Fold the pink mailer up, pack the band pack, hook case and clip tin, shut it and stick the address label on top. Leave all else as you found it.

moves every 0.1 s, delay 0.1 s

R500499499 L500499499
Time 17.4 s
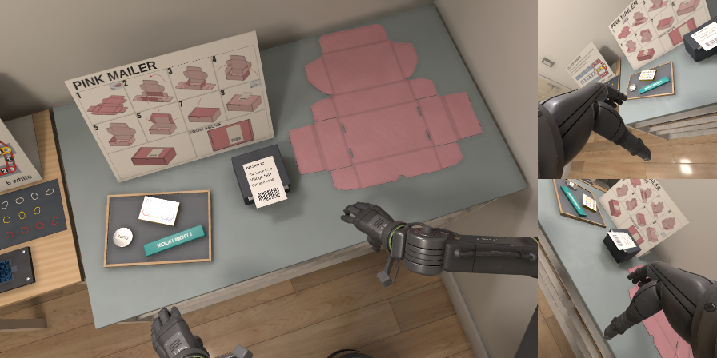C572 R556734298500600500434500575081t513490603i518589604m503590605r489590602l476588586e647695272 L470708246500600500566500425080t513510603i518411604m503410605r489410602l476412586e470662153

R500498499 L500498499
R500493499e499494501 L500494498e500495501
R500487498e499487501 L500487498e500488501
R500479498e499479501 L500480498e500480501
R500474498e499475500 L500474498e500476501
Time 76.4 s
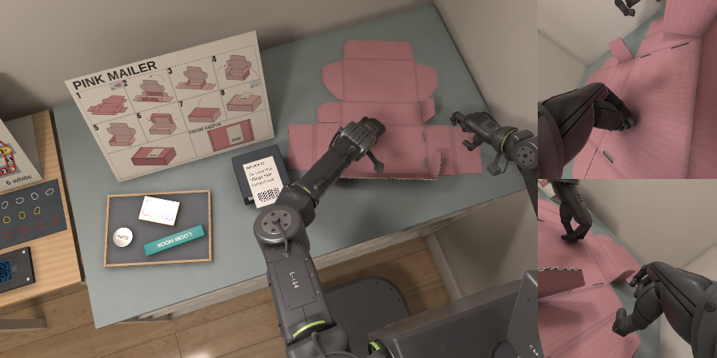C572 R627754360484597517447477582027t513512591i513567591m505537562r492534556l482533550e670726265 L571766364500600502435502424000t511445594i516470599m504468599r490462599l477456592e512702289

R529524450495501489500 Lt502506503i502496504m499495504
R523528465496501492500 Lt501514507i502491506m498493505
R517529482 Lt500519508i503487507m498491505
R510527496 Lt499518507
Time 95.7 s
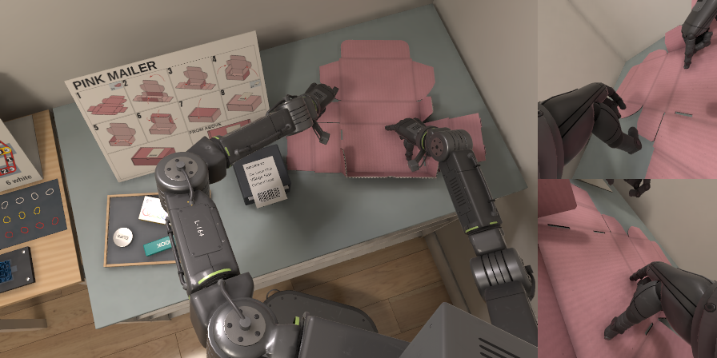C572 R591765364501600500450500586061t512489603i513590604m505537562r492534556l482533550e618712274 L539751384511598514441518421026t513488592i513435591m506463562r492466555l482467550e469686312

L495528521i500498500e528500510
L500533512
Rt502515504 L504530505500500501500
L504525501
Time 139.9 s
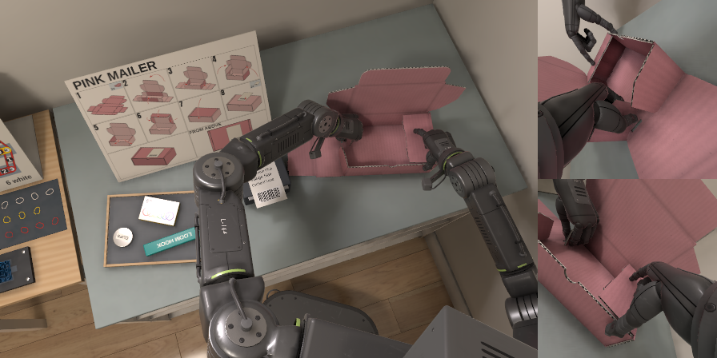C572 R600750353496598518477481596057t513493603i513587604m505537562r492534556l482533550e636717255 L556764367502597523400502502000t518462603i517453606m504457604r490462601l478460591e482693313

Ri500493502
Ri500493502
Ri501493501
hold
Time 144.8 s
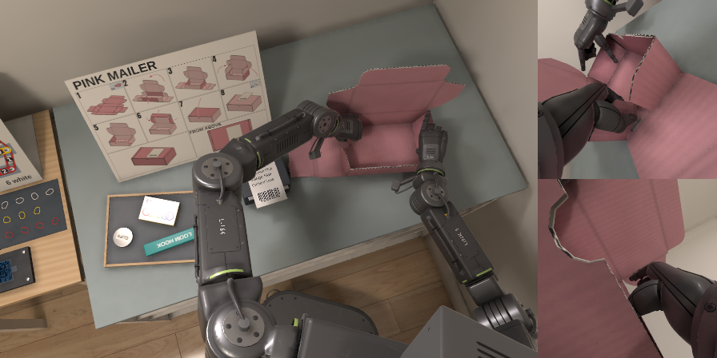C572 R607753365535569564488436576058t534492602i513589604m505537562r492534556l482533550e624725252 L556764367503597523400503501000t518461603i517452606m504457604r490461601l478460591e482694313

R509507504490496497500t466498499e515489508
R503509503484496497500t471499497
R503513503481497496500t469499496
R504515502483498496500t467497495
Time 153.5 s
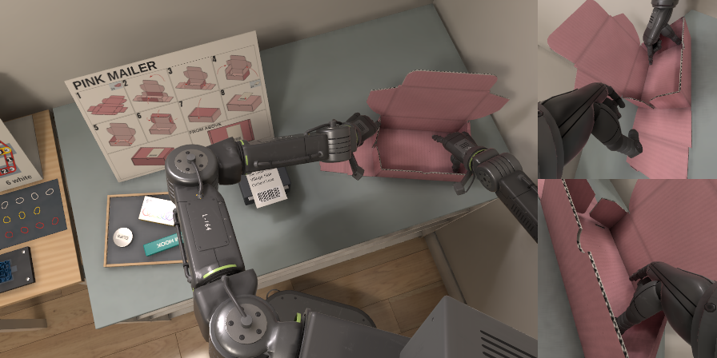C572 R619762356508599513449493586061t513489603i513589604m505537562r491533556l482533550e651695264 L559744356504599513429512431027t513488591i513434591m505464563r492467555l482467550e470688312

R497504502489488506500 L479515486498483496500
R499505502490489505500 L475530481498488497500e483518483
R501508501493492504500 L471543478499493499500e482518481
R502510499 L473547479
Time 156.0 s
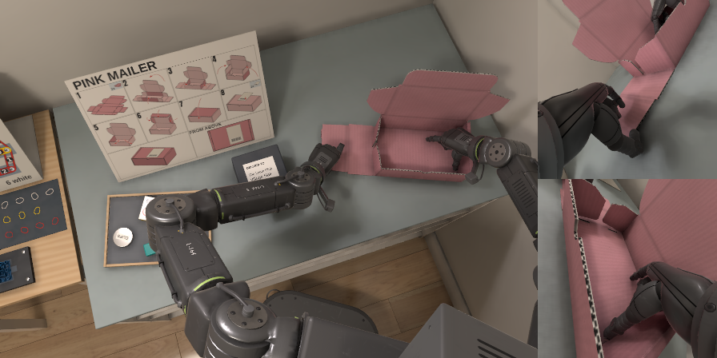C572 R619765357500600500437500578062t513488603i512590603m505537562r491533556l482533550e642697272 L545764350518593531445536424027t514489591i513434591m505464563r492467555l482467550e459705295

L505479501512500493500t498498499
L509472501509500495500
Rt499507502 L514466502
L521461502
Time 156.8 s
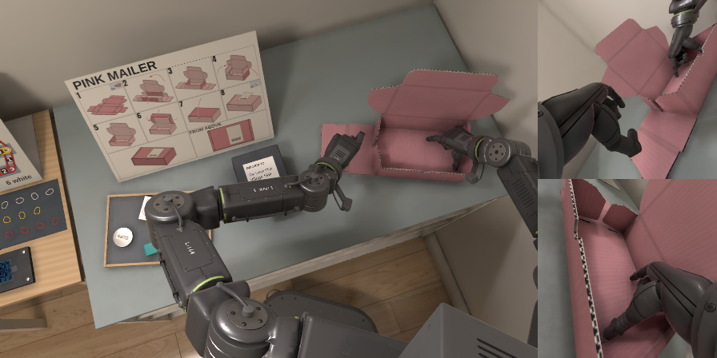C572 R619765357500600500438500578063t514488603i513590603m505537562r491533556l482533550e643697272 L558741350525588541448548429026t512488590i513434591m505464563r492467555l482467550e462703299

Ri502493502 L541480498t501500500
Rt498509502 L530487499
Rt498509503
Rt498510503i503492503
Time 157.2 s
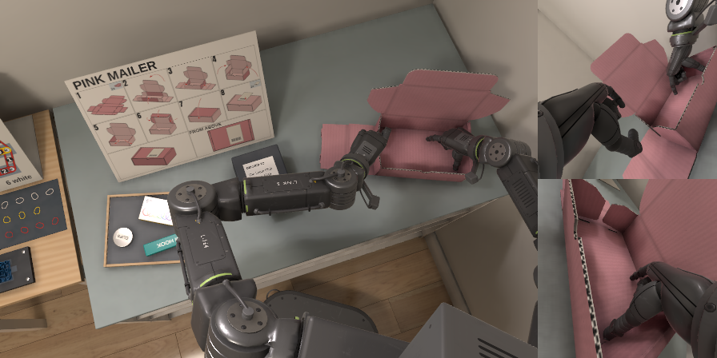C572 R619765357500600500438500578063t514488603i513590603m505537562r491533556l482533550e642697272 L568736350524588541448548429026t513488590i513434591m505464563r492467555l482467550e471704303

Ri502490503
Rt497510503i502489504
Ri502487504
Rt497510503i502486504
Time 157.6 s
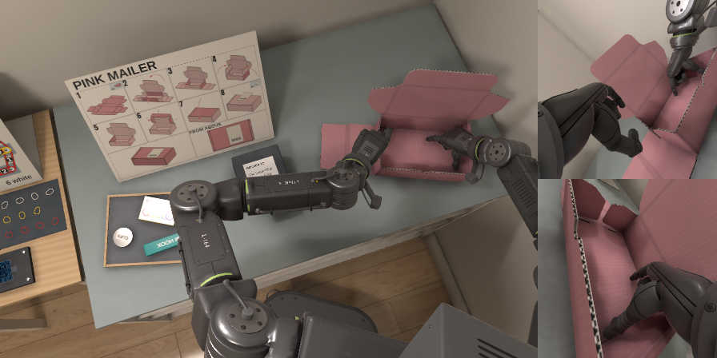C572 R619765357500600500438500578062t513488603i513590604m505537562r491533556l482533550e642697272 L568736350525588541448548429026t513488590i513434591m505464563r492467555l482467550e471704303

L502501501
Rt497511503i503486504 L503502503
Ri503486503
hold
Rt497512503
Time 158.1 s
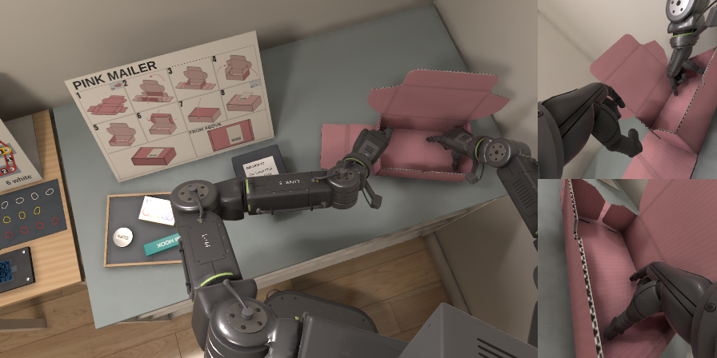C572 R619765357500600501438499578062t513488603i513589604m505537562r491533556l482533550e643697272 L569736350525588541448548429026t513488590i513434591m505464563r492467555l482467550e472705303

hold
Rt497513503
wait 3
Rt497514504
Ri503486504
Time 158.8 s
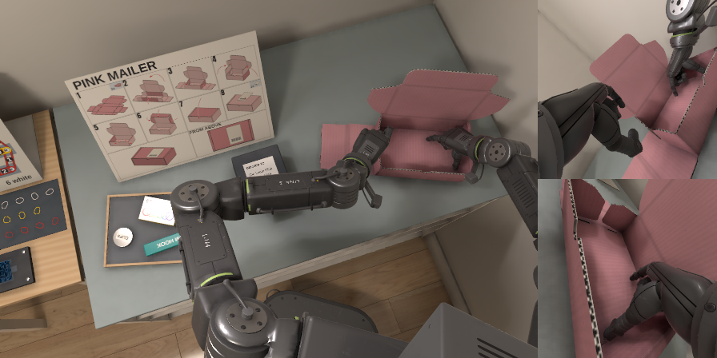C572 R619765357500600501438499578063t513488603i513590603m505537562r491533556l482533550e643697272 L569736350525588541448548429026t513488590i513434591m505464563r492467555l482467550e472705303

Rt497515504
hold
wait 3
Rt497515503
hold
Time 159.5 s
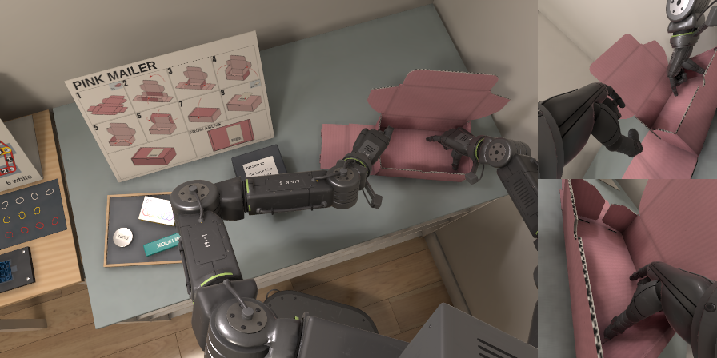C572 R619765357500600500438499578062t513489603i513590603m505537562r491533556l482533550e643697272 L569736350525588541448548429026t513488590i513434591m505464563r492467555l482467550e472705303

hold
hold
L496508500497500502500
L489516500495500504500
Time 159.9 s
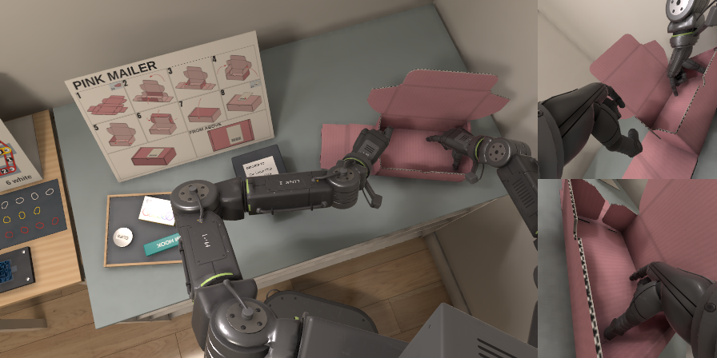C572 R619765357500600500438500578062t513488603i513590603m505537562r491533556l482533550e643697272 L568736350524588541448547429026t513488590i513434591m505464563r492467555l482467550e471704303

Rt497516504 L479527499491500506500e486493499
L472535498489500507500e482491498
L467540497487500508500e481490497
L466541496486500509500e483492496
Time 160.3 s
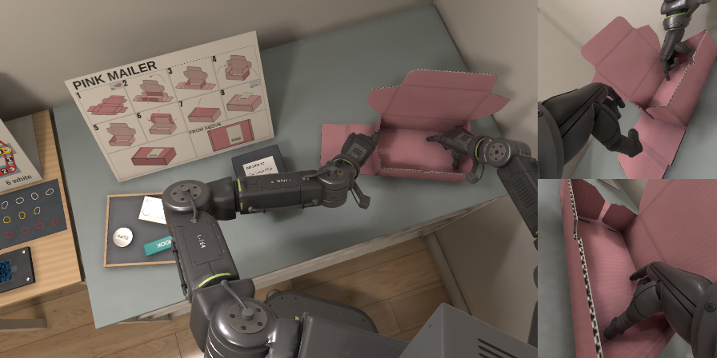C572 R619765357500600500438500578062t513489603i513590603m505537562r491533556l482533550e643697272 L559747349518594530445535424026t513488590i513434591m505464563r492467555l482467550e466702302

Rt496516503 L467542497486501509500
L468542498486500509500
L475538501489500507500
L484532504492500505500
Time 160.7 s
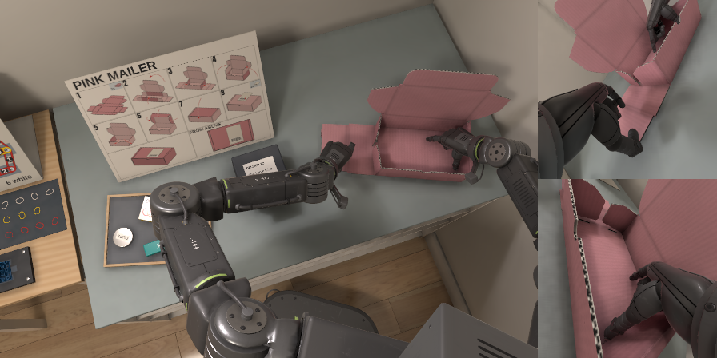C572 R619765357500600500438500579062t513489603i513590603m505537562r491533556l482533550e642696272 L548761347509598515442517420026t513488590i513434591m505464563r492467555l482467550e462701300

Rt497517503 L493524506
L498516507
L501510508
Ri502486504 L502506510
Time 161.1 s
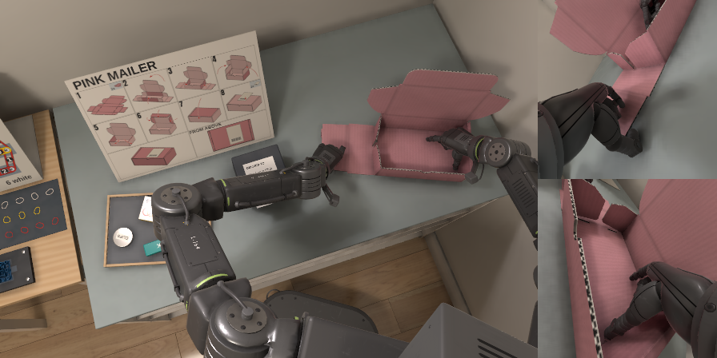C572 R619765357500600500438500578062t513489603i513590603m505537562r491533556l482533550e642696272 L546768349507599511442513420026t513488590i513434591m505464563r492467555l482467550e463701300

L502505511
L502504511501500500500
L501502508505500497500
L501500505509500493500t499500500
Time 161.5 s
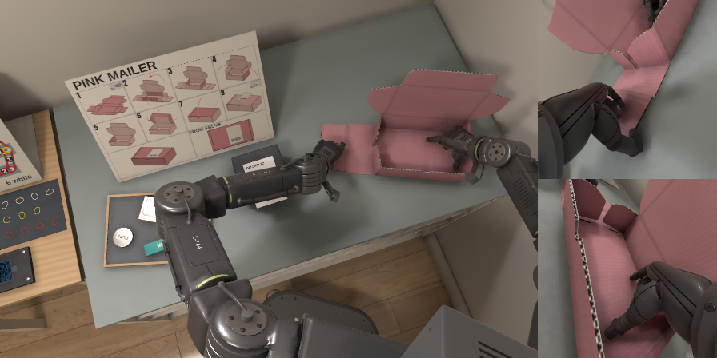C572 R619765357500600500438500578061t512490603i513590604m505537562r491533556l482533550e642696272 L546768351507599513442514420027t515489590i513434591m505464563r492467555l482467550e464701301

L500497504512500491500t499500500
L501495503513501491500
Rt498515503 L501491502514501491500t498499500
Rt497514503 L501487501514500491500e490511482
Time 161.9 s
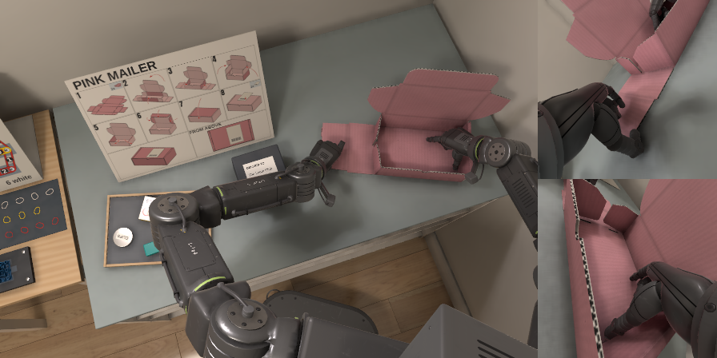C572 R619765357500600500438500578061t513489603i512589604m505537562r491533556l482533550e642696272 L546766352517595526443531424028t515490591i513434591m505464563r492467555l482467550e461706295

Rt497513503 L503482501513500492500e491509484
L504479501512500494500t497498500e493507488
Rt497512502i503486503 L509472502509501496500e496501496
L514466502t497497499e499494506
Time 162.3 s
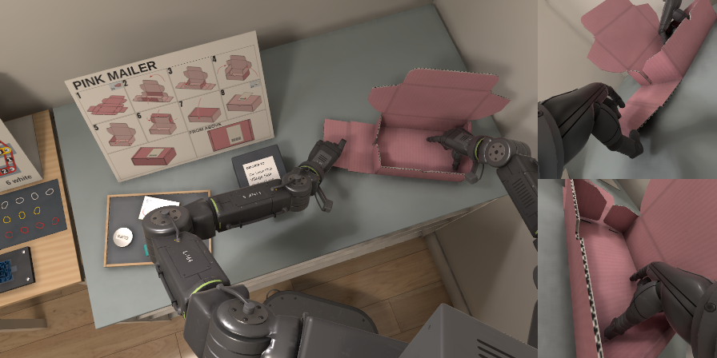C572 R619765357500600500438500579061t513489603i512589604m505537562r491533556l482533550e642697272 L547758352524589539446546429028t513489591i513434591m505464563r492467555l482467550e458708291

L522460501502500499500e505490514
Ri504486504 L529459500e512490519
L535462499
Rt497512503i505486504 L538467500t500498499
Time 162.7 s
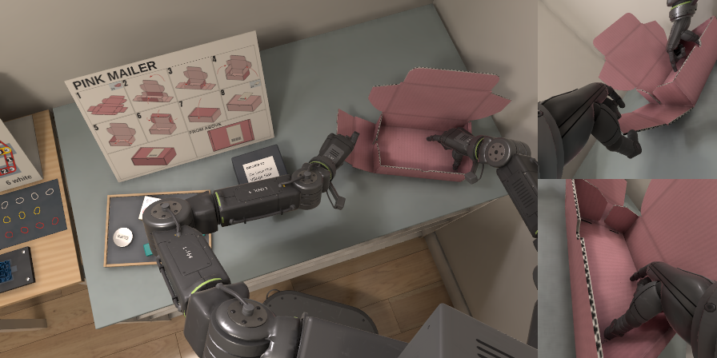C572 R619765357500600500438500579061t513489603i512589603m505537562r491533556l482533550e642697272 L555745352525588541447548430027t511488591i513434591m505464563r492467555l482467550e461705296

L542473499
L542479499
L531487500
Rt496512502 L518494501t500498500
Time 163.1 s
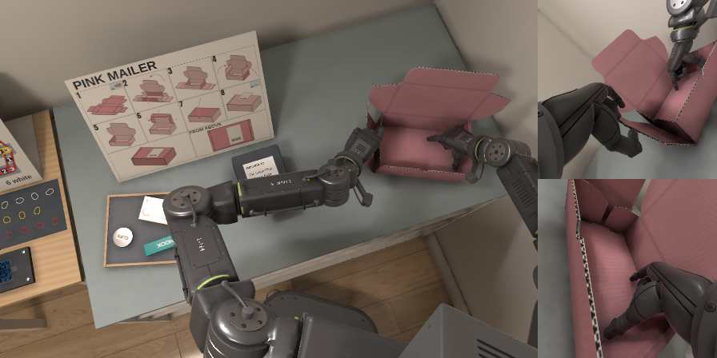C572 R619765357500600500438500579061t513489603i512589604m505537562r491533556l482533550e642697272 L568737351525588541447547430026t513488590i513434591m505464563r492467555l482467550e471706301

Ri505486503
hold
Lt499499500
Rt495512503i505486504
hold
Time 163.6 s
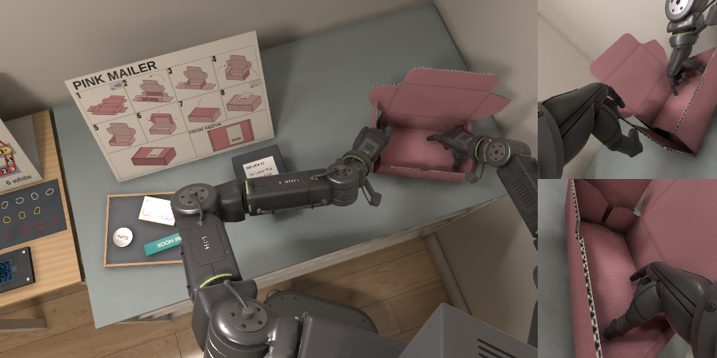C572 R619765357500600500438500579062t513489603i512589603m505537562r491533556l482533550e642697272 L569736351525588541447548430026t513488591i513434591m505464563r492467555l482467550e472706302

Rt495511502
hold
hold
L501500509502502495500t498503501i499495502
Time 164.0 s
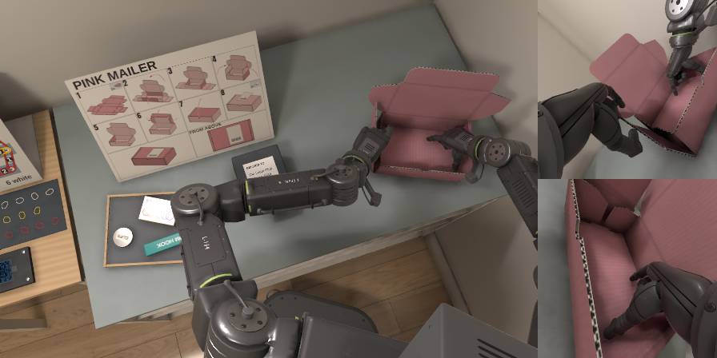C572 R619765357500600500438500579062t513489603i512589604m505537562r491533556l482533550e642697272 L569736351525588541447548430026t513488591i513434591m505464563r492467555l482467550e472706302

R501517496t494511502 L502500514504503491500t497511509i499489509
Ri505486503 L513497512503503492500t497517513i500485514
L525494505502501496500t498520510i500486511e519503505
L532492501502497498500t500515503i501491504
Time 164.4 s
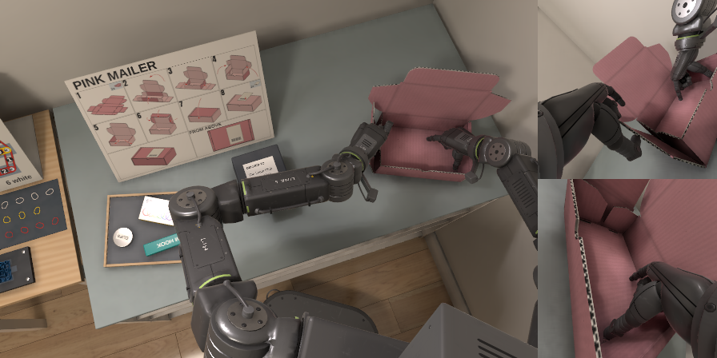C572 R619765358500600501439499579062t513488603i513589604m505537562r491533556l482533550e642697272 L571735354533584543449554433047t509501602i512419603m505464563r492467555l482467550e473707301

L532494499503492498500t503506499i501494499
Ri505487504 L529500499503488498500t506502499
L528505500503486498500t506500500
Rt493511502 L526511503503484499500t506499501
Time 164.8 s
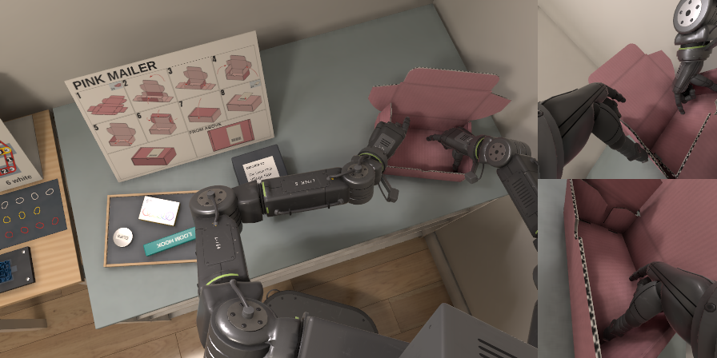C572 R619765358499600501439499579062t513488603i513588604m505537562r491533556l482533550e642697272 L581733354530582548456557431061t510511602i513411604m505464563r492467555l482467550e485712301

R501517495 L524515505504483501500t507497501
Rt493511502 L519518507504483503500t507495502
Rt493511502 L514518507505483505500t506494502e539508491
L510519507505483506500t504495501e536505492
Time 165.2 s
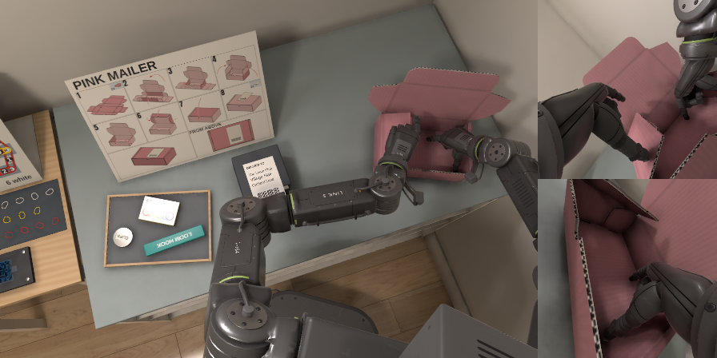C572 R619765358500600501439499579062t513488603i513588604m505537562r491533556l482533550e642697272 L588738356519580557469559426060t513510603i513411603m505464563r492467555l482467550e500717297

L507518507505483507500t503495501
L506519507504483508500t502496501
Rt492510502 L504519507504484508500
L502520507505487508500
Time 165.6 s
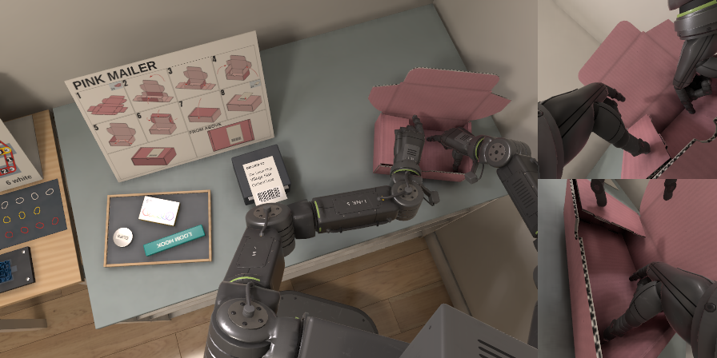C572 R619765358500600501439499579062t513488603i513588604m505537562r491533556l482533550e642697272 L589743358501578563479561424054t516504604i513411603m505464563r492467555l482467550e512718294

L499520508505490509500
L497519509504492509500t500502499e521493498
L494517510504492509500t500504498e518490502
Rt492509501 L492516509504493508500t499505498e515491502
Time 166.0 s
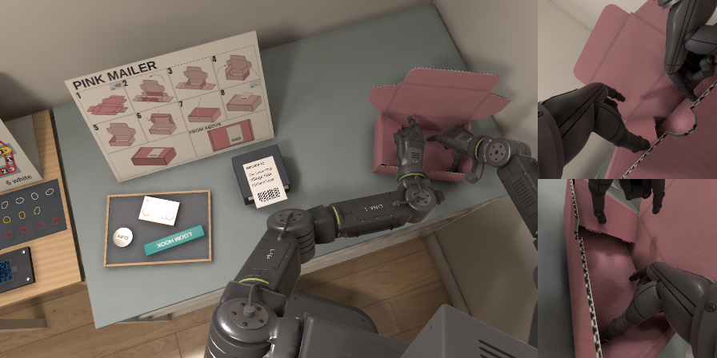C572 R619765357500600501439499579062t513488603i513589604m505537562r491533556l482533550e642697272 L588749361485574566482563425053t517503604i513411603m505464563r492467555l482467550e520716293

L490514508503493507500t501503499
L487512507502495506500
Rt491509501 L483510508501496505500
L482507507501497504500t498501500
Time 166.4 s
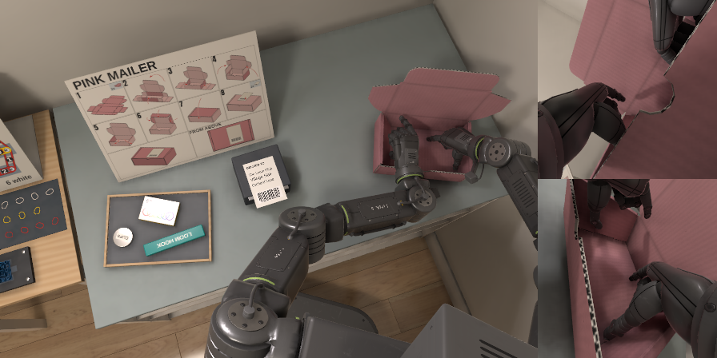C572 R619765358500600501439499579062t513488603i513589604m505537562r491533556l482533550e642696272 L584753363474570567482565426056t519506603i513411603m505464563r492467555l482467550e522715293

L483504505501497504500t496500500
L484502505501497504500t493501500
L484501505501497505500t490501501e492507497
L485501506e491508495
